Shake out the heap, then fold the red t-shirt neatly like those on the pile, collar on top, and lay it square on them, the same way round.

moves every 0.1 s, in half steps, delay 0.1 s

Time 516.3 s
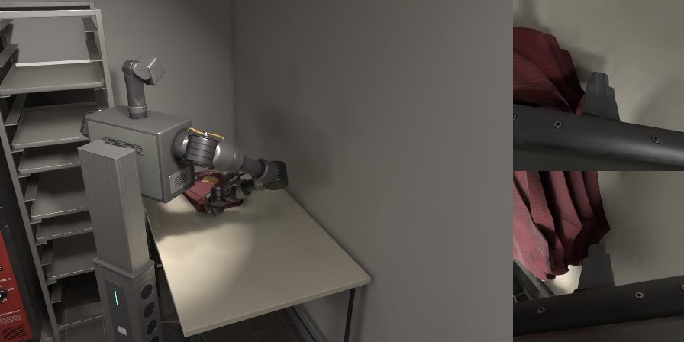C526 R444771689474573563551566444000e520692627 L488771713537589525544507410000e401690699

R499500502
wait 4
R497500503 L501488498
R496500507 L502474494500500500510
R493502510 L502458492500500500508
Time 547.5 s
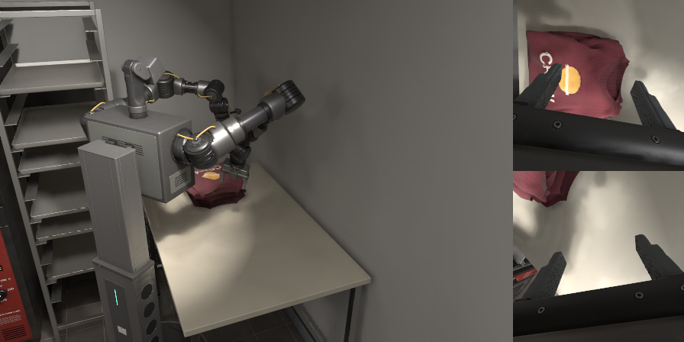C526 R474719659484590539595525483090e529610622 L468696732520594527529521407090e395621716

hold
hold
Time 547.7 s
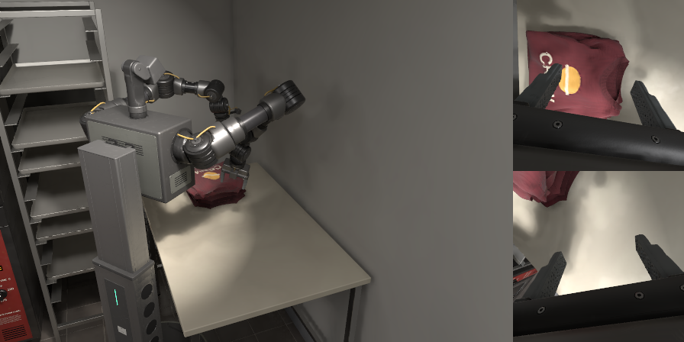C526 R474719659484590539595525483090e529610622 L468696732520594527529521407090e395621716

done
